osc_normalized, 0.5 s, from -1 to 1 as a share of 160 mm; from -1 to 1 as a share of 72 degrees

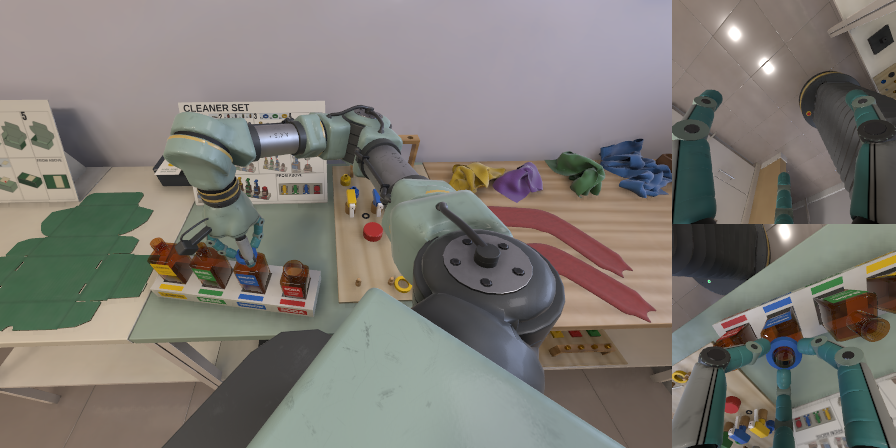R 413 -202 155, 0 0 -100, 94 -35 0, 35, tips 0 -26 146, 23 13 146, -22 12 146. L 304 430 276, 0 0 -100, 50 -87 0, 142, tips 0 82 147, 71 -41 147, -71 -41 147. Base. Head -52 47. Camera 73 -61 588, 41 -54 -74, -79 -61 0

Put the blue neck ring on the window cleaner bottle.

[-0.001, 0.002, -0.079, 0.000, 0.000, 0.000, 0.71, 0.000, 0.000, 0.000, 0.000, 0.000, 0.000, 0.000, 0.000, 0.000, 0.000, 0.000, 0.000, 0.000, 0.000, 0.000, -1.00, 0.000, 0.000, 0.000, 0.000, 0.000, 0.000, 0.000, 0.000, 0.000, 0.000, 0.000, 0.000, 0.000, 0.000]
